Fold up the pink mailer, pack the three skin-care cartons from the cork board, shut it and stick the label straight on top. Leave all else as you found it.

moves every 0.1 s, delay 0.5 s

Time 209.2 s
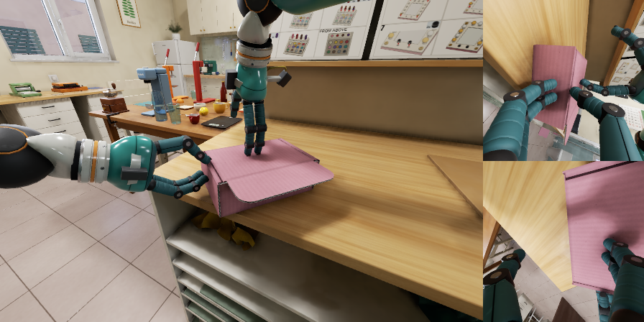C528 R497537353489594533532535412120t500431646i512568647m488568646e571470302 L477547328577536552530407520019t500519645i512482647m488483646e386508242 E487528

R499505499502500501500 Lt500492499
R500496488502498501500 Lt500491499
R500485474502496501500m500502500e515485497 L501507501t500490498
R500478462502497500500 L501506501499500501500t500488498
R499483454500499500500m500502499 L501506500t500487497
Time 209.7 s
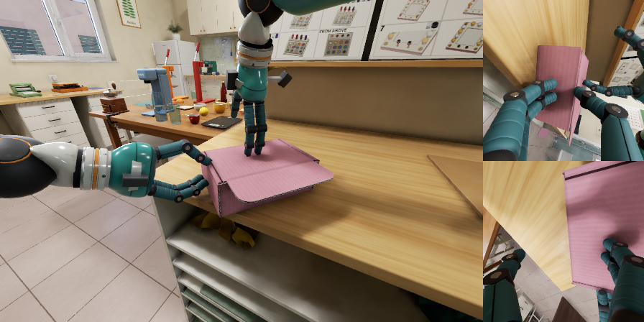C528 R498537353488593533532536412120t500431646i512568647m488567647e571470302 L476550328577535553529406519025t500524646i512482647m488482647e387512240 E487528

R500496452m500501499 Lt500486497
R502505455 Lt500486496
R504513467501500500500
R505519481503500501500 Lt500486495
R505521490504500502500 Lt500485495
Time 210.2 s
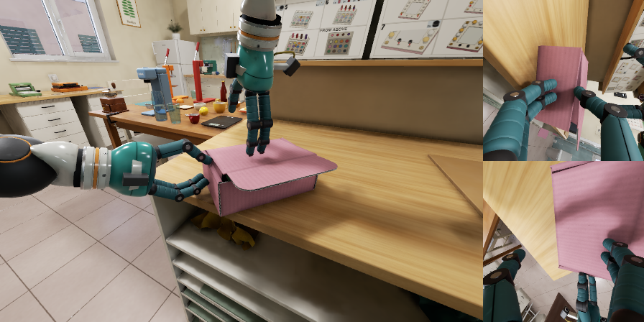C528 R497531340486593534535536414120t500431646i512567647m488568647e576465301 L476549329577534553529406519025t500524647i512482647m488482647e387512240 E487528

R503520495505500503500e504510499
R502517497506500503500 Lt500485495
R501515497506500502500i500501500
R501517497505500502500 Lt500485495
R501519499m500504499 Lt500484495
